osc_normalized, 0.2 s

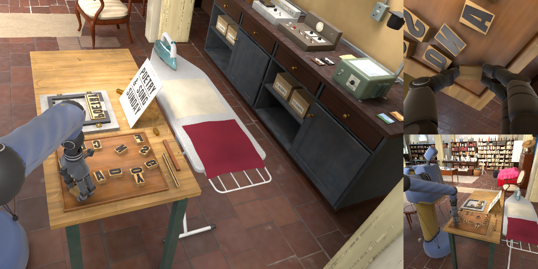R 547 -332 891, 0 0 -100, 53 -85 0, 46, tips 0 -35 176, 15 34 178, -15 34 178. Base. Camera 506 -1172 1917, 40 65 -64, 91 -38 18

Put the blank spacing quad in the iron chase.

[0.003, 0.032, 0.093, 0.003, 0.000, -0.041, 0.59, 0.000, 0.000, 0.000, 0.000, 0.000, 0.000, 0.000, 0.000, 0.000, 0.000, 0.000, 0.000]
